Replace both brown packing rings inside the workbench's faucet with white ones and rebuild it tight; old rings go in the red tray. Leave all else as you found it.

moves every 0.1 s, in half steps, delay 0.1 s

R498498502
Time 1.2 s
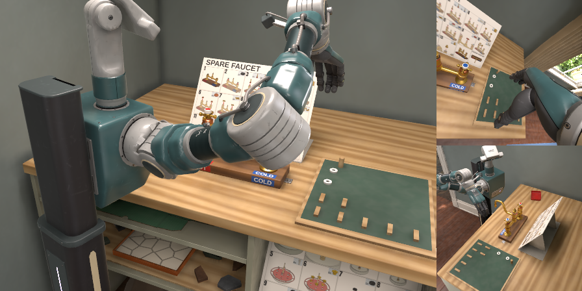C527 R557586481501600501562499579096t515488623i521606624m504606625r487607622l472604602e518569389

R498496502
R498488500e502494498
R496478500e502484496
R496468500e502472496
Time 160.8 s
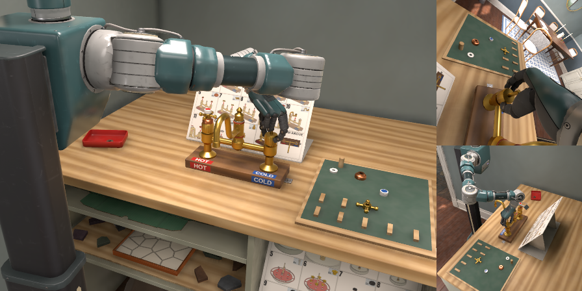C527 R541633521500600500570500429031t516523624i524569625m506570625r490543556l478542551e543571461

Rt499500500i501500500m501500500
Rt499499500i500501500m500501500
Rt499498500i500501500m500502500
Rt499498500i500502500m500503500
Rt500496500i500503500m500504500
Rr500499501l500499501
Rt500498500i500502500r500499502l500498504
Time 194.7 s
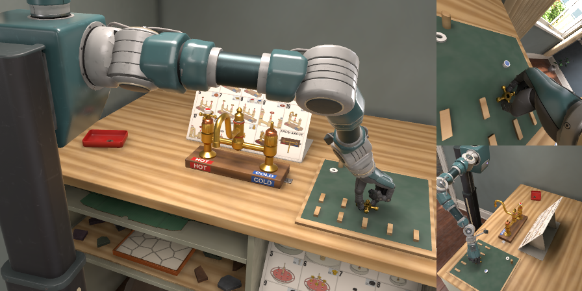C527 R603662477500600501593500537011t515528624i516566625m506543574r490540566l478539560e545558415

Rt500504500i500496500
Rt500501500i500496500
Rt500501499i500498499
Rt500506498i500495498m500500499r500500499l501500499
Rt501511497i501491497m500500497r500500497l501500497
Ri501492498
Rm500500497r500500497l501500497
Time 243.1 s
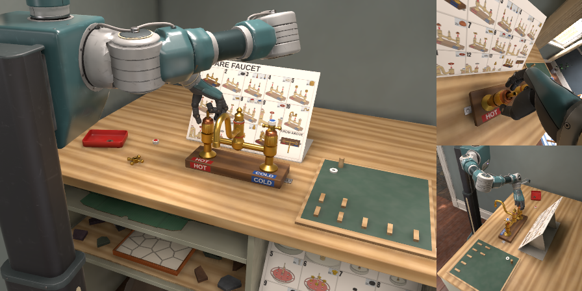C527 R494629541500600500593500537045t515517624i524577626m506577625r490540566l479540559e532554484

Rt500505500i500495500m500495500
Rt500505500i500495500
Rt500504500i500495500m500495500
Rt500504500i500495500m500495500
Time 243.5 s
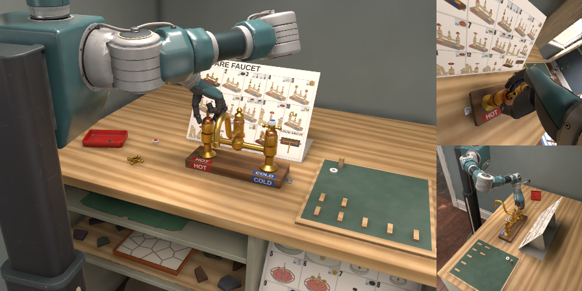C527 R494629541500600500593500537036t515521624i524572626m506572625r490540566l478539560e532554484

Rt500504500i500495500m500495500
Rt500504500i500495500m500495500
Rt500499500i500494500m500500499
Rt500503499i500498499m500499499
Rt500508498i500498499m500497499r500500498l501500498
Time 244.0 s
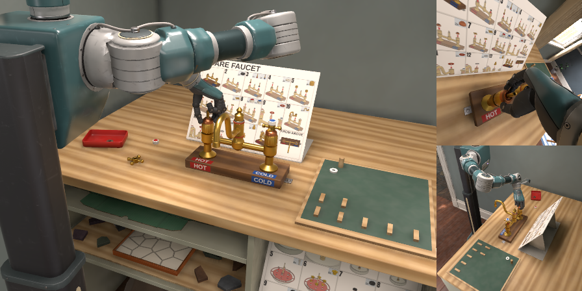C527 R494629541500600500593500537029t515523625i524566626m506568625r490540566l478539560e532554484

Rr500500497
Rt500506499r500500497l501500497
Rt501506499r500500497
Rr500500497l500500498
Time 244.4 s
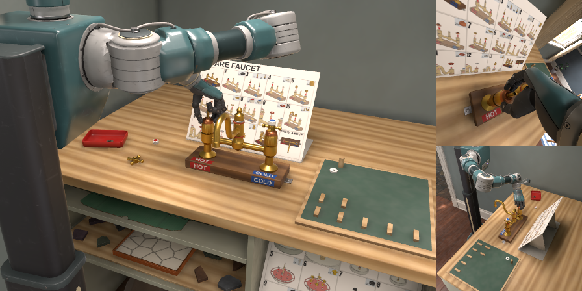C527 R494629541500600500593500537028t515524624i524567625m506567625r490540563l479539557e532554484

Rr500500497l500500498
Ri499497499m500497499l500500498
R496498500r500501498l500501498
R496494500
R498488498
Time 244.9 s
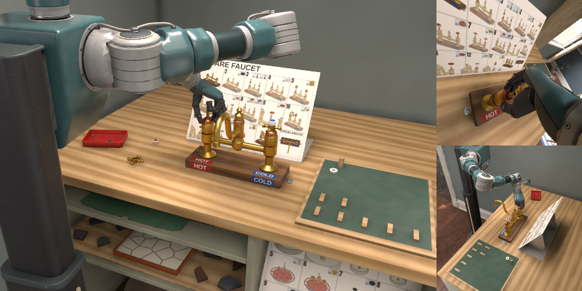C527 R494629541500600500593500537028t515524624i524567625m506567625r490540560l479540554e532554484

R498482498r500501499l500501499
R498476498
R496470498
R496458498t500507499m500496499r499501499
